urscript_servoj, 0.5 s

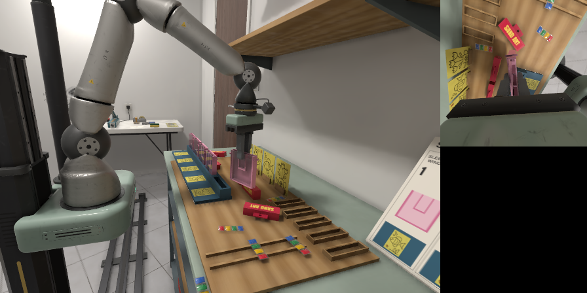R joints -18 14 -30 113 8 55 49, 471 -71 172, 1 -1 -100, -91 -40 0, 16. Torso joints 459. Base. Camera 219 -665 364, 28 93 -26, 96 -28 3
servoj([-0.3056, 0.2499, -0.5299, 1.9679, 0.1416, 0.9527, 0.8621])
rq_move(218)
set_torso([0.459])
set_base([0.000, 0.000, 0.0000])

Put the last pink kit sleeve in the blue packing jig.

servoj([-0.5112, 0.1524, -0.5202, 2.1388, 0.0865, 0.8741, 1.4549])
rq_move(237)
